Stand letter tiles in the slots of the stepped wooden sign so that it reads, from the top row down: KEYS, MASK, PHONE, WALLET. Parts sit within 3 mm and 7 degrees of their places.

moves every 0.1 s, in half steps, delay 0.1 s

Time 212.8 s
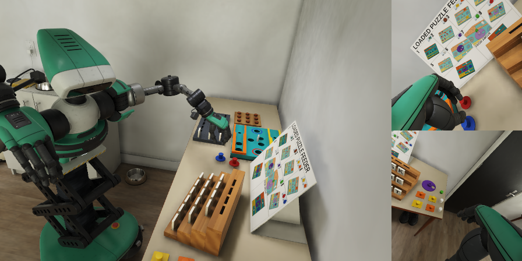C529 R416595370500600499586499449096t515488623i521606624m504606625r487607622l472604602e322590388 L536651507510599508403508524020t515470625i523435626m506436626r490460566l478461560e470620585

L517508607
L519504606500498500500
L518506608500496500500
L517506607
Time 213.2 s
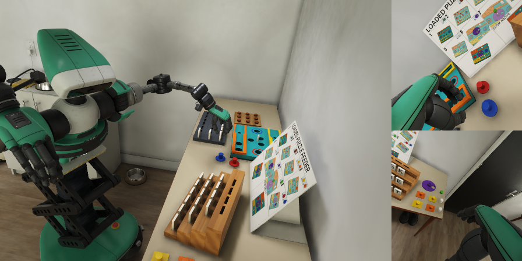C529 R416596370500600499586499449096t515488623i521606624m504606625r487607622l472604602e322590388 L540652530510599508403508522020t515470625i523435626m506436626r490460566l478461560e458623596

L517506607500498500500
L518506608500498500500
L518506608e461510524
L519506606500498500500e465512517
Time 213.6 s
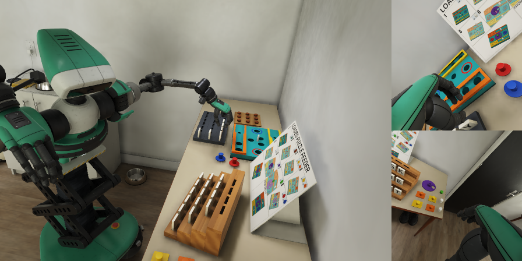C529 R416596370500600499586499449096t515488623i521606624m504606625r487607622l472604602e322590388 L544654553509599508402507521020t515470625i523435626m506436626r490460566l478461560e448624603

L518506605500498500500e468512516
L517508607
L516514600500498500500
L514530587
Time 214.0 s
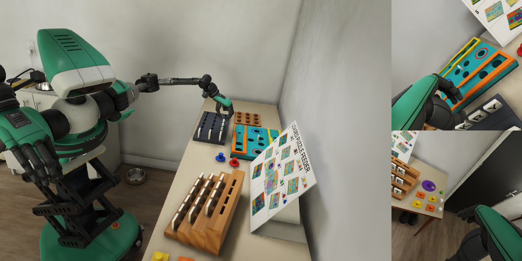C529 R416596371500600499586499449096t515488623i521606624m504606625r487607622l472604602e322590388 L547656575509599508402507519020t515470625i523435626m506436626r490460566l478461560e442626605

L510542559
L505552528
L500540507
L499520502
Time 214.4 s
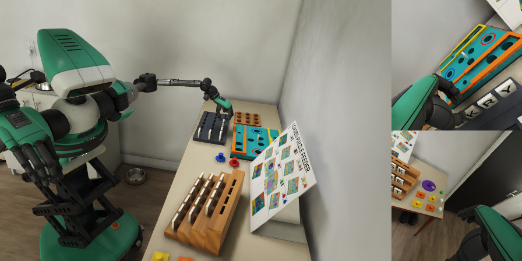C529 R416596371500600499586499449096t515488623i521606624m504606625r487607622l472604602e322590388 L549665583509599508402507519020t515470625i523435626m506436626r490460566l478461560e440626606

hold
hold
L498500499
L498512499
L498526499500498500500t500496500i500504500m500503500
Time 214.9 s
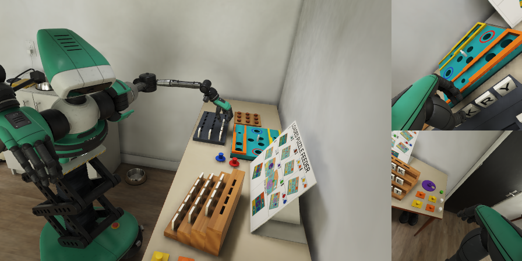C529 R416596370500600499586499449096t515488623i521606624m504606625r487607622l472604602e322590388 L548666583509599508402507519020t515470625i523435626m506436626r490460566l478461560e440626606

L500534500t500494500i500506500m500506500
L499532502t500494500i500507500
L499522502t500495500i500507500m500506500
L500510500t500495500i500507500m500506500
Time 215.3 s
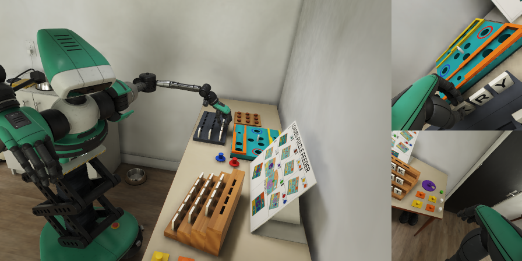C529 R416596370500600499586499449096t515488623i521606624m504606625r487607622l472604602e322590388 L548673584509599509402507518008t515465625i523442626m506441626r490460566l478461560e439626606

L500504500t500499499i500507499m500506499
Lt500495499i500503499m500502499
Lt501489496i499504498m499502498r500500498l501500498
Lt502482494i499506497m499504497r500500497
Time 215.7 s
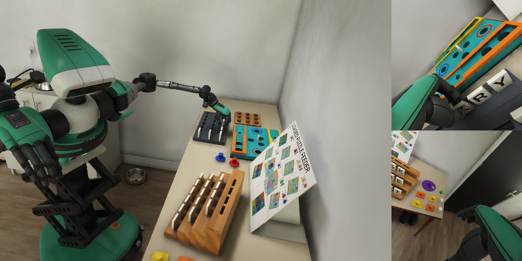C529 R416596370500600499586499449096t515488623i521606624m504606625r487607622l472604602e322590388 L548673583509599508402507518005t515465625i524446626m507445626r490460566l478461560e439626606

Li498508497m499506497r500500497l501500497
Lt502485495r500500497
L500500500r500500497l501500497
Lr500500497
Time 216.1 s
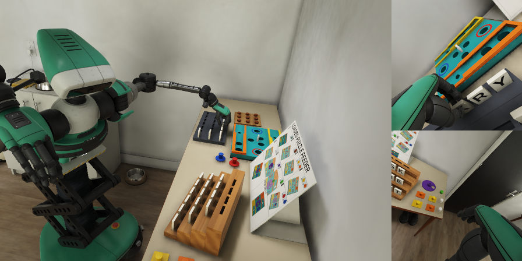C529 R416596370500600499586499449096t515488623i521606624m504606625r487607622l472604602e322590388 L548674583509599508402507518003t515463624i524445626m506444625r490460562l479461556e439626606

L500496500
L500478500r500499497l500500498
L501452498e503506499
L500420493
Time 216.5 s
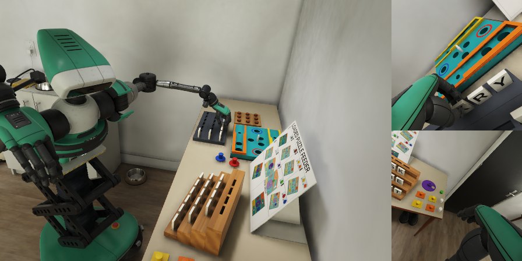C529 R416596371500600499586499449096t515488623i521606624m504606625r487607622l472604602e322590388 L548671584509599508402507518003t515463624i524445626m506444625r490460559l479461554e439627606

L499402481i498509496r500499498l500499499
L499416451
L499440421502502501500
L498462400r499499499l500499499
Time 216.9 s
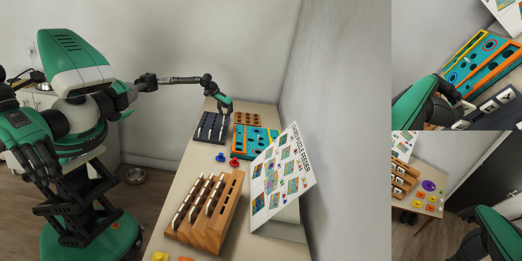C529 R416596371500600499586499449096t515488623i521606624m504606625r487607622l472604602e322590388 L548653576509599508402507518003t515463624i524445626m506444625r490459557l479460552e444625605

L497472390500502500500
L496476387
L496478387500504500500
L498478388500504500500
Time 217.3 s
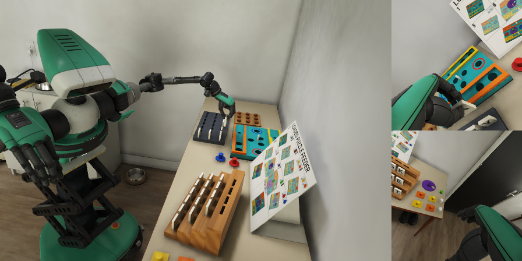C529 R416596370500600499586499449096t515488623i521606624m504606625r487607622l472604602e322590388 L548647553509599509402507520003t515463624i524445626m506444625r490458556l478459551e454623600

L496480387500504500500
L496480387500504500500
L496480387500504500500
L497482385500506500500e558478444
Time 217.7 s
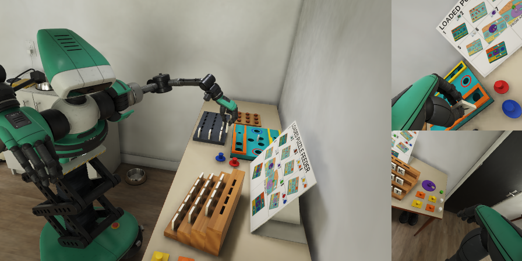C529 R416596370500600499586499449096t515488623i521606624m504606625r487607622l472604602e322590388 L547643529509599509403507523003t515463624i524445626m506444625r490458556l478459551e466621590

L497484385
L496482387498504499500
L496484387498504499500
L498484388498504499500
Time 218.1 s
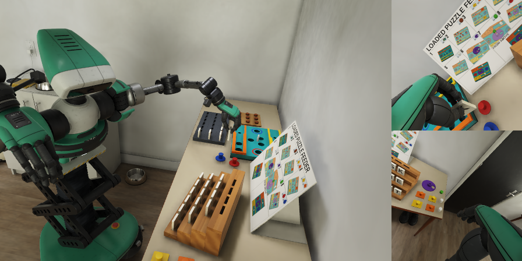C529 R416596370500600499586499449096t515488623i521606624m504606625r487607622l472604602e322590388 L547640504509599508404507526003t515463624i524445626m506444625r490458556l478459551e477617575

L496486387500504500500
L496488387500504500500
L497488385499504497500e527478409
L497490385499504497500e521476404
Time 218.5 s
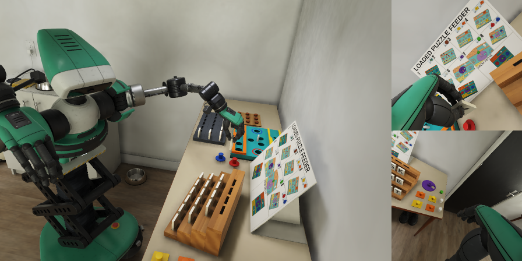C529 R416596370500600499586499449096t515488623i521606624m504606625r487607622l472604602e322590388 L546637480509599507404507529003t515463624i524445626m506444625r490458556l478459551e485613556

L496488387
L496490387498502499500
L496494387498502499500
L496508399
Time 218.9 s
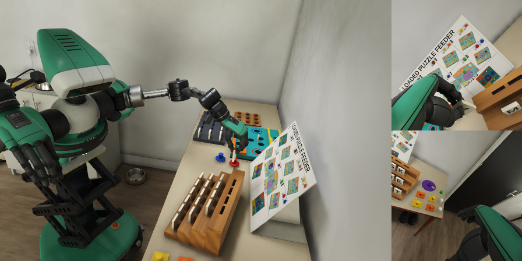C529 R416596370500600499586499449096t515488623i521606624m504606625r487607622l472604602e322590388 L545635456509599507405507530003t515463624i524445626m506444625r490458556l478459551e487610534

L497522417
L499540451e495508460
L500548479
L502534497
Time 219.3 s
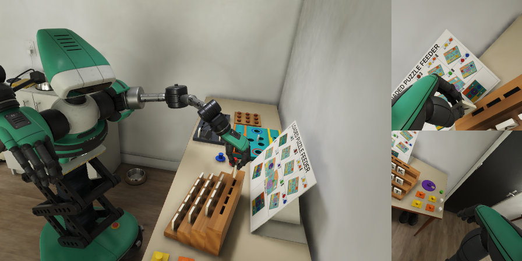C529 R416596370500600499586499449096t515488623i521606624m504606625r487607622l472604602e322590388 L545641440510599507405507531003t515463624i524445626m506444625r490458556l478459551e486612523

hold
hold
hold
L499504502502504501500
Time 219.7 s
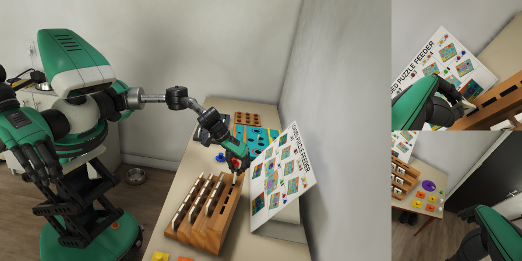C529 R416596370500600499586499449096t515488623i521606624m504606625r487607622l472604602e322590388 L545644440510599507405508531003t515463624i524445626m506444625r490458556l478459551e486612523

L499508502504504500500
L500506500
L500502500502502501500
hold
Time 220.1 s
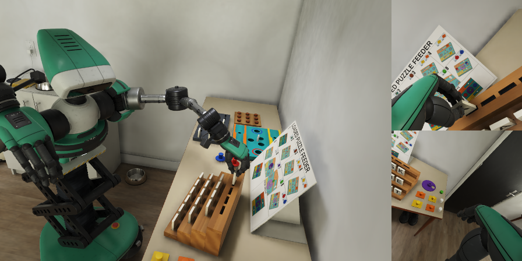C529 R416596370500600499586499449096t515488623i521606624m504606625r487607622l472604602e322590388 L545645440510599509406507533003t515463624i524445626m506444625r490458556l478459551e486613523

L499500502500500500500
hold
hold
L500502500
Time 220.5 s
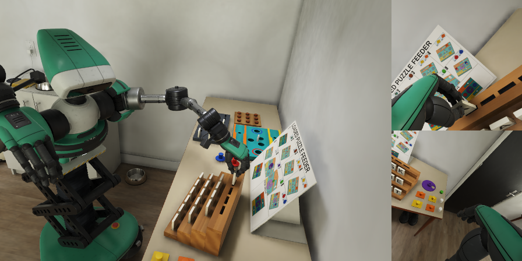C529 R416596370500600499586499449096t515488623i521606624m504606625r487607622l472604602e322590388 L545646441510599509406506533003t515463624i524445626m506444625r490458556l478459551e486613523

L500508500
L500512500
L500514500
L500514500
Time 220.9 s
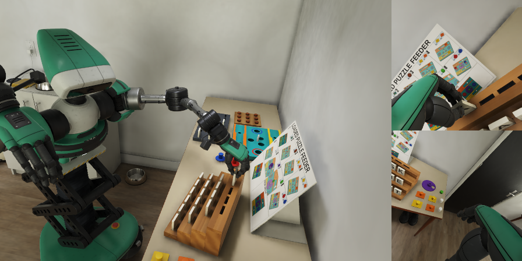C529 R416596370500600499586499449096t515488623i521606624m504606625r487607622l472604602e322590388 L545648440510599509406506533003t515463624i524445626m506444625r490458556l478459551e486614523

L500514500
hold
hold
hold
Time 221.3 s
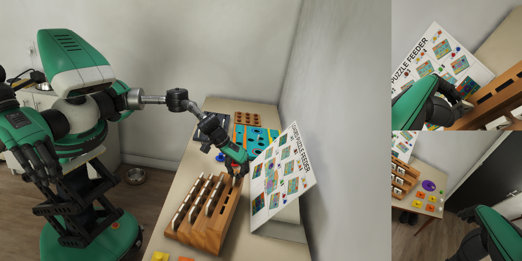C529 R416596370500600499586499449096t515488623i521606624m504606625r487607622l472604602e322590388 L545650440510599509406506533003t515463624i524445626m506444625r490458556l478459551e486615523

L497500501t502489497i498507498m500505498r500499500l500499500
Lt501496499i499502499m500502499l500499500
Lt500501500i500499500m500499500r500501500l500501500
Lt500501500m500498500r500501500l500501500
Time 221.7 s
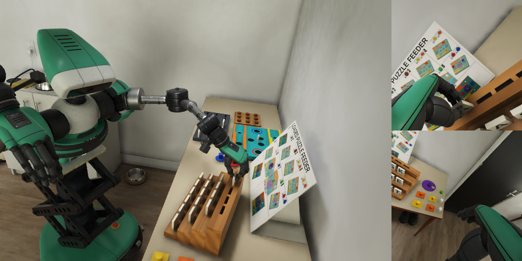C529 R416596370500600499586499449096t515488623i521606624m504606625r487607622l472604602e322590388 L545650440510599509406506533005t515464625i523444626m506444625r490457556l478458551e486615523

Lt500502500i500498500m500498500
Lt500502500i500498500m500497500
Lt500503500i500497500
L499488502t500502500i500497500r500501502l501500501
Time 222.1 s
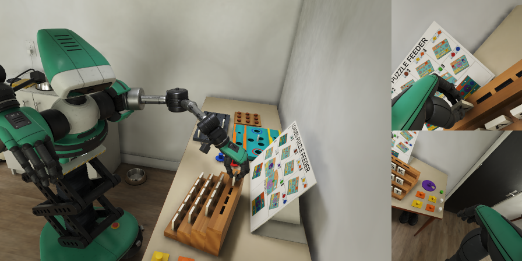C529 R416596370500600499586499449096t515488623i521606624m504606625r487607622l472604602e322590388 L545650440510599509406506533011t514466625i524442626m506440625r490458556l477459551e486615523

L499468502r500501503l502502503
L500452512498498499500t501503500i500495500m500496500r500501507l501501505
L499448530l500501503
L501460558r500500504l500500502
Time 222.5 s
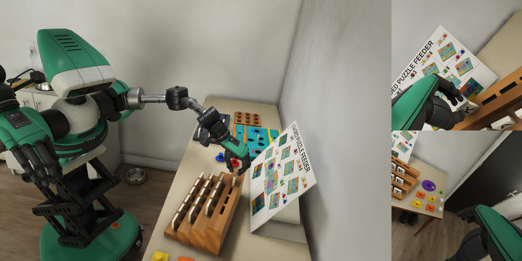C529 R416596370500600499586499449096t515488623i521606624m504606625r487607622l472604602e322590388 L545642443510599508406507532018t515469625i523437626m506437625r490460562l478461556e486612526

L503482587r500500502l500500502e507492580
L505498607r500500502
L504506613501498503500r500500502l501500502
L502510612l501500502
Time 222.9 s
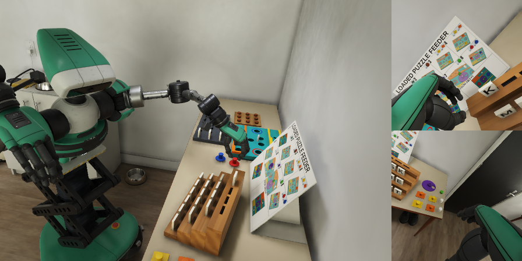C529 R416596371500600499586499449096t515488623i521606624m504606625r487607622l472604602e322590388 L546640464510599508405507532019t515470625i524436626m506436625r490460565l478461558e487613545

L503510610501498503500
L505508611500496500500
L505508611500496500500e469508589
L505510611501496503500
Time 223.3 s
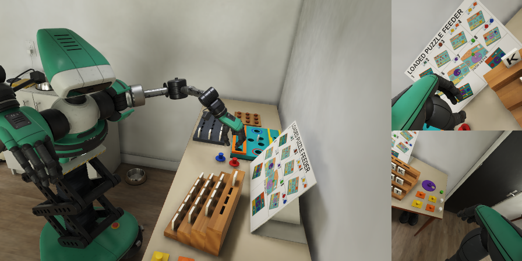C529 R416596370500600499586500449096t515488623i521606624m504606625r487607622l472604602e322590388 L546642487510599508405508529020t515470625i524436626m506436625r490460566l479461559e482616566

L503510610499496502500
L503514610500496500500
L505510611500496500500
L505510611501496503500
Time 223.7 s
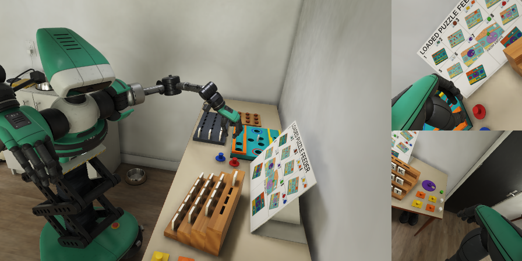C529 R416596370500600499586500449096t515488623i521606624m504606625r487607622l472604602e322590388 L547644511510599508404508527020t515470625i524436626m506436625r490460566l479461559e472619582

L503512610499496502500
L504512609500496500500
L504514609500494500500
L504514609
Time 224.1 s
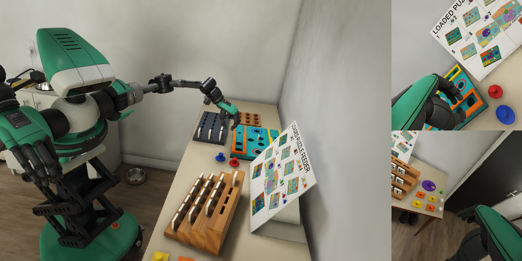C529 R416596370500600499586499449096t515488623i521606624m504606625r487607622l472604602e322590388 L548647535509599508403507523020t515470625i524436626m506436625r490460566l479461559e461621594

L503514610500496500500e447512539
L505514611500496500500e450514534
L505516611500496500500e455516529
L504514609500496500500
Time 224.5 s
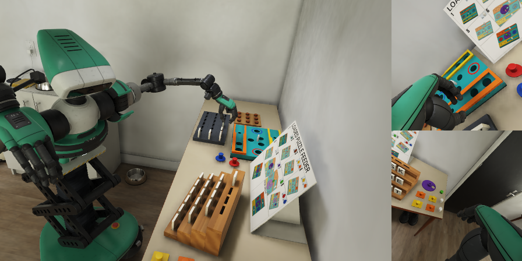C529 R416596370500600499586499449096t515488623i521606624m504606625r487607622l472604602e322591388 L549650558509599508402507521020t515470625i524436626m506436625r490460566l479461559e450624602

L503516610500496500500
L503518610
L504518609500498500500
L504526601
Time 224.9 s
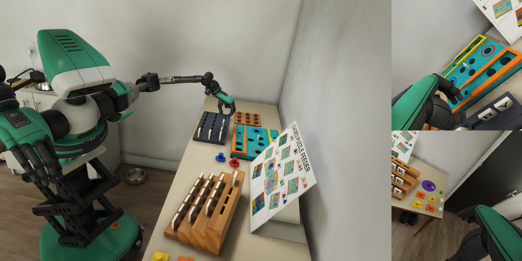C529 R416596371500600499586499449096t515488623i521606624m504606625r487607622l472604602e322591388 L550654582509599508402507519020t515470625i524436626m506436625r490460566l479461559e443625605

L503538590500498500500e484510507
L503548567
L502554533
L498546511
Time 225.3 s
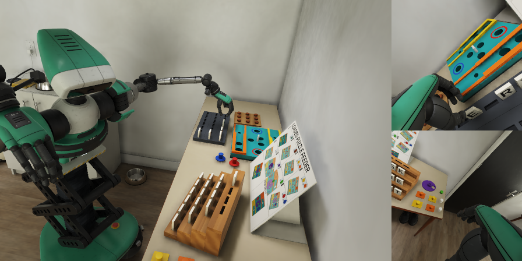C529 R416596371500600499586499449096t515488623i521606624m504606625r487607622l472604602e322590388 L550664596509599508402507518020t515470625i524436626m506436625r490460566l479461559e440626606

L499522502
hold
hold
L501510498
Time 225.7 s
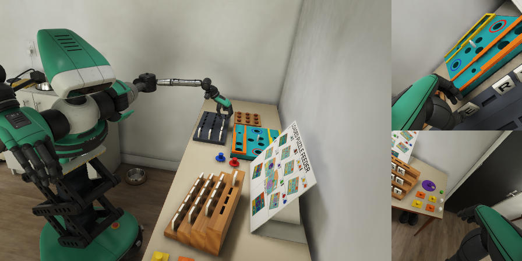C529 R416596370500600499586499449096t515488623i521606624m504606625r487607622l472604602e322590388 L550667596509599508402507518020t515470625i524436626m506436625r490460566l479461559e439626606

L503524499502500501500t500496500i500504500m500503500
L503530499t500494500i500506500m500505500
L503528499t500494500i500507500m500505500
L500520500t500494500i500507500m500505500
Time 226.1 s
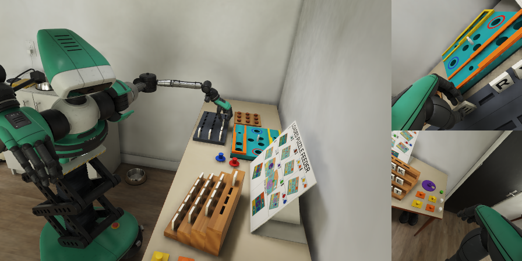C529 R416596370500600499586499449096t515488623i521606624m504606625r487607622l472604602e322590388 L551672596508599509402507518010t515465625i524441626m506440626r490460566l479461559e440626606

L500510500t500494500i500507500m500505500
Lt500499500m500505500
L500502500t500495498i499504498m500502499
Lt501489496i499505498m500503498r500500498l500500499
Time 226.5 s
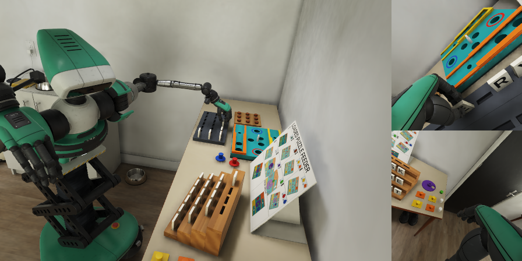C529 R416596370500600499586499449096t515488623i521606624m504606625r487607622l472604602e322590388 L551673596508599509402507518005t515465625i524446626m506444626r490460566l479461559e440626606

Lt502482494i498507497m500504497r500500497l500500497
Lt502483494i498508497m500506497l501500497
Lr500500497
Lr500500497l501499498
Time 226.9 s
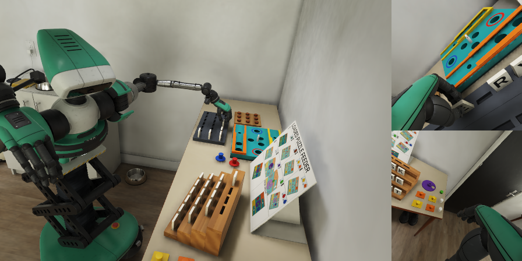C529 R416596370500600499586499449096t515488623i521606624m504606625r487607622l472604602e322590388 L551674596508599509402507518003t515462625i524445626m507443625r490460562l479460556e440626606

Ll500500498
L500496500t502485495r500500497l500500498
L500480500l500500498
L499456497r500499497l500499498
L499426490
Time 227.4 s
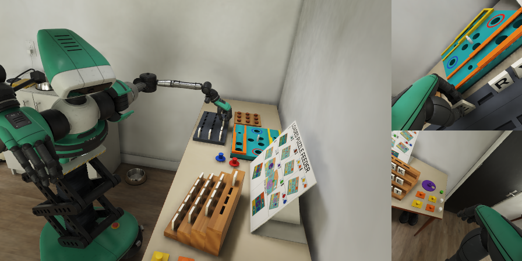C529 R416596371500600499586499449096t515488623i521606624m504606625r487607622l472604602e322590388 L551669596508599509402507518003t515462625i524445626m507443625r490460559l479460553e440626606

L499410478e506502497
L496422447r500499499l500499499
L494444418500502500500
L494460402
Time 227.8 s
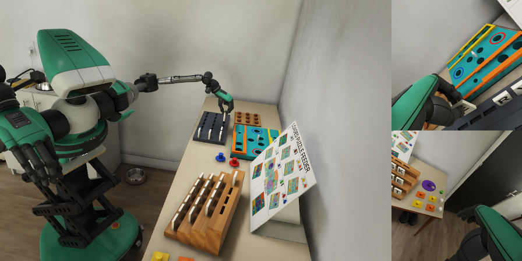C529 R416596371500600499586499449096t515488623i521606624m504606625r487607622l472604602e322590388 L550654585509599509402507519003t515462625i524445626m507443625r490459557l478459552e442626605

L493468397500502500500r499499499l500499499
L492472394
L492474394500504500500
L493474392
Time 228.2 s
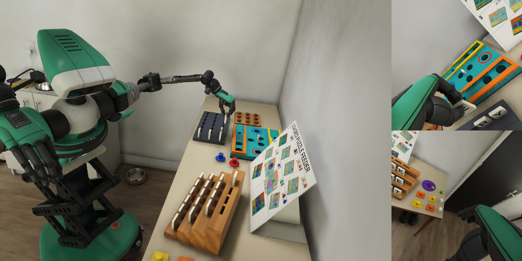C529 R416596370500600499586499449096t515488623i521606624m504606625r487607622l472604602e322590388 L548647563509599509402507520003t515462625i524445626m507443625r490458556l478458551e449624602

L493474392499504502500
L493476392499504502500
L492476394500504500500
L492478394500504500500
